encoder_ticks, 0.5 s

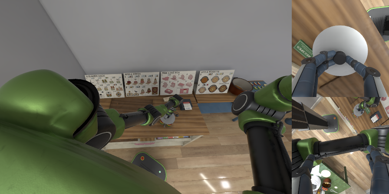R joints -4 76 129 -3 115 2, 274 -204 1613, 0 0 -100, 100 0 0, 126, tips 0 -75 146, 12 74 147, -12 74 147. L joints -15 36 37 3 -111 5, 562 82 918, 1 -1 -100, -98 18 -2, 20, tips 0 19 144, 12 -19 146, -12 -17 145. Torso joints 823. Base. Head 33 54. Camera 96 39 1819, 49 32 -81, 54 -84 0
2003,2914,3520,2017,3353,2070,126,0,-75,146,12,74,147,-12,74,147,1873,2456,2465,2086,781,2103,20,0,19,144,12,-19,146,-12,-17,145,823,0,0,2048,2423,2662

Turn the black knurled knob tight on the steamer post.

2004,2914,3519,2017,3353,2069,126,0,-75,146,12,74,147,-12,74,147,1785,2352,2634,1655,927,1371,6,0,-2,134,12,-2,140,-12,-2,139,823,0,0,2048,2423,2662
